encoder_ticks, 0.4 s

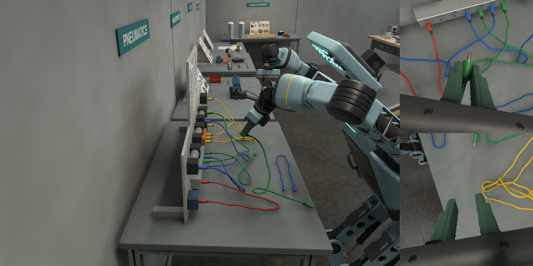R joints 142 77 -85 103 115 -109 -54, 411 -413 280, 2 24 -97, 100 -4 1, 26. L joints 158 22 -117 100 106 -53 42, 555 36 261, 43 -26 -86, -51 -86 1, 12. Torso joints 408. Base. Camera 655 1172 761, 6 -91 -40, -100 -6 -2
3661,2922,1076,3216,3359,812,1437,26,3841,2303,722,3182,3259,1444,2530,12,408,0,0,2048

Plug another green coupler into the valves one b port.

3663,2922,1077,3217,3360,812,1438,26,3720,2144,730,3021,3115,1364,2841,0,408,0,0,2048
